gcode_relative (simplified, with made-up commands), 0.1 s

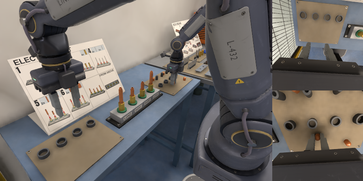R 443 -216 15, 0 0 -100, 0 -100 0, 15. L 448 411 184, 0 0 -100, 0 -100 0, 42. Base. Camera 73 574 448, 55 -67 -50, -77 -64 0

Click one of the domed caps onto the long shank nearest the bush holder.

T1 G91 G1 X0.0 Y0.2 Z4.7 A0.0 B0.0 C0.0 S0.1
